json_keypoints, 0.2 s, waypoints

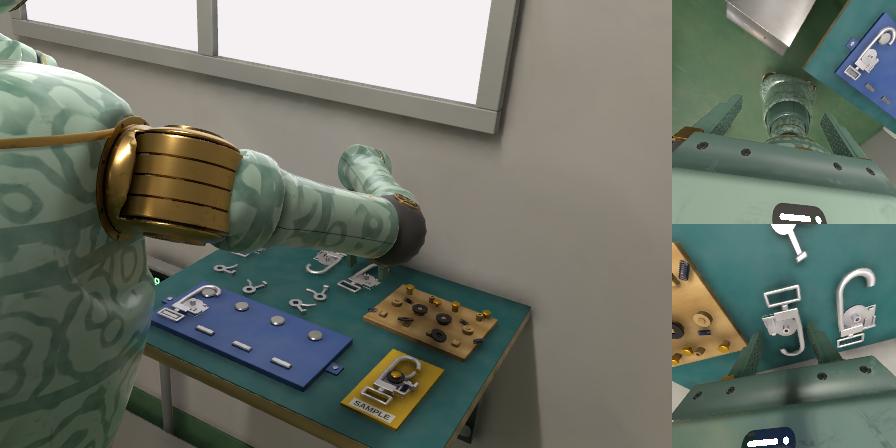R 609 -360 34, 17 -7 -98, 43 90 0, 62. L 318 99 199, 0 0 -100, 1 -100 0, 110. Camera -477 -493 629, 89 16 -42, 21 -98 6
{"right": {"points": [588.9, -351.3, 152.3, 591.2, -397.2, 34.1, 626.4, -323.4, 34.4]}, "left": {"points": [318.8, 99.3, 319.0, 318.8, 34.4, 198.9, 318.1, 164.3, 199.0]}}

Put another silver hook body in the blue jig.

{"right": {"points": [589.1, -351.4, 143.7, 590.9, -397.3, 25.5, 626.7, -323.8, 25.8]}, "left": {"points": [318.9, 99.4, 318.9, 318.9, 34.5, 198.9, 318.2, 164.5, 198.9]}}
